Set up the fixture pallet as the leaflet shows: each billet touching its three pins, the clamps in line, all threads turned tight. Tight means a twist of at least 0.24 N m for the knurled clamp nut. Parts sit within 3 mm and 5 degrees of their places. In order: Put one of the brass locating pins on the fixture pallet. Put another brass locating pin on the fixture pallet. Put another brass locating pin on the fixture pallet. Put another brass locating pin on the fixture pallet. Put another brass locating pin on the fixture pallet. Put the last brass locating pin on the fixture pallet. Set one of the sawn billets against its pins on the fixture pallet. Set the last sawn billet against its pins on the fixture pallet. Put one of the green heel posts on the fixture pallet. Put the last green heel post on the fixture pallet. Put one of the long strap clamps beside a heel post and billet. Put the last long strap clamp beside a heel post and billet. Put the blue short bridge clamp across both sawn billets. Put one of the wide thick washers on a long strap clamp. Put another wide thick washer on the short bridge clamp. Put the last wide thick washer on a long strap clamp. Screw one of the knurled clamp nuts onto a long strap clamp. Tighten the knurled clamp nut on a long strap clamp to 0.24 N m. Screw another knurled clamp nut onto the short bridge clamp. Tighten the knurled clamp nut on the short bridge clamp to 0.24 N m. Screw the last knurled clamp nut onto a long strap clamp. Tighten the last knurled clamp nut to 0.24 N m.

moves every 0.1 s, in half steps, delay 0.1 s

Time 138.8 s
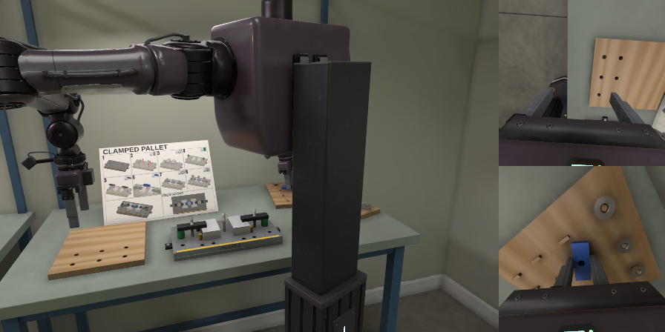C516 R546625602514599496539498592028e575508560 L393589443500600500475500597102e411501374

R466460440498488502500
R454472424498486502500
R448480413499486504500
R445484410499486504500
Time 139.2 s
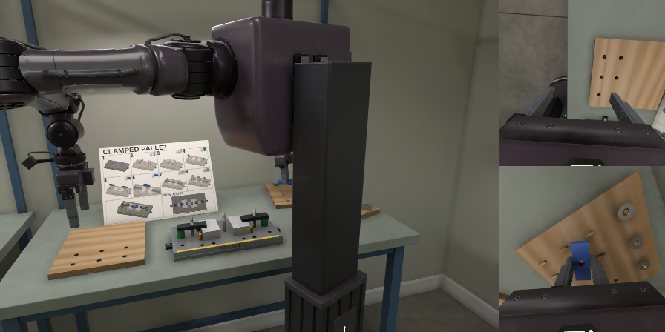C516 R538618589512599497530499595028e580504559 L394589442500600500475500597102e411501374

R445486410497484505500
R446486412497484505500e477494507
R445484410498486502500
R446482412501486504500
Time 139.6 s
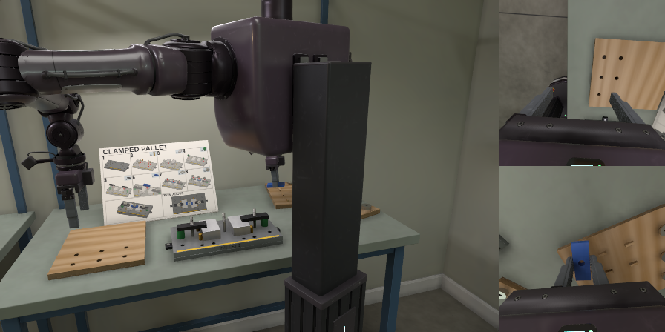C516 R525615569510600498519501598028e577503559 L393590442500600500475500597102e411502374

R445484410499484504500
R447486409499484504500
R447484411499484504500
R447484411498484502500
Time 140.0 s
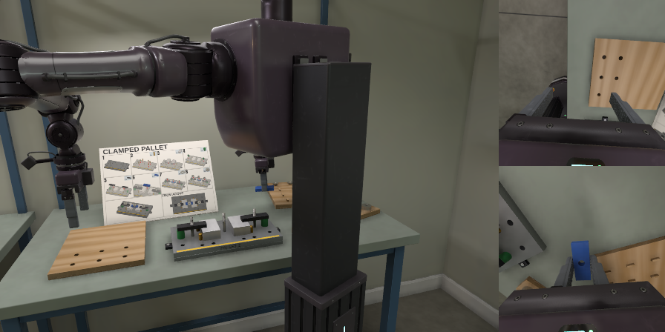C516 R513612549507600499507501600028e569504561 L393589442500600500475500597102e411502374

R446484412498486502500
R446486412499486504500
R447486411499484504500e419502494
R447484411501484504500
